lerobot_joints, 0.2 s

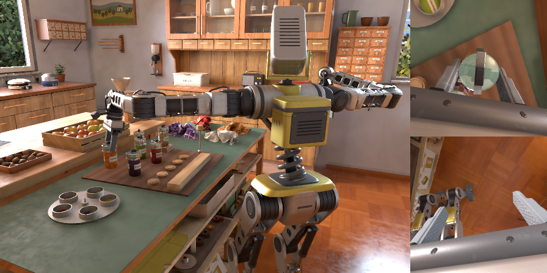R joints 7 87 12 128 -80 107 -140, 295 -360 228, 0 0 -100, 0 -100 0, 110. L joints 83 93 -85 79 79 -88 93, 317 650 144, -6 20 -98, 96 29 0, 58. Torso joints 404. Base. Camera -998 619 555, 92 -27 -28, -28 -96 1
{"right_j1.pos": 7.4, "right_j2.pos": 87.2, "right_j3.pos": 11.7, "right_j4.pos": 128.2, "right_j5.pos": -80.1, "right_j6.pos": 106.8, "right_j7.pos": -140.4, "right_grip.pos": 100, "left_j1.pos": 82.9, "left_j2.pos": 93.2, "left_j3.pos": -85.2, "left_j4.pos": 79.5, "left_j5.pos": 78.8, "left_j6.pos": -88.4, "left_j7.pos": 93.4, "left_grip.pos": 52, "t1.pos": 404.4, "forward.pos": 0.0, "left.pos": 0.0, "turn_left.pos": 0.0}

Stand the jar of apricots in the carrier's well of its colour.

{"right_j1.pos": 7.4, "right_j2.pos": 86.6, "right_j3.pos": 12.0, "right_j4.pos": 128.3, "right_j5.pos": -80.3, "right_j6.pos": 107.3, "right_j7.pos": -140.3, "right_grip.pos": 100, "left_j1.pos": 82.4, "left_j2.pos": 95.8, "left_j3.pos": -85.0, "left_j4.pos": 78.8, "left_j5.pos": 79.3, "left_j6.pos": -87.4, "left_j7.pos": 89.9, "left_grip.pos": 42, "t1.pos": 404.5, "forward.pos": 0.0, "left.pos": -0.1, "turn_left.pos": 0.0}
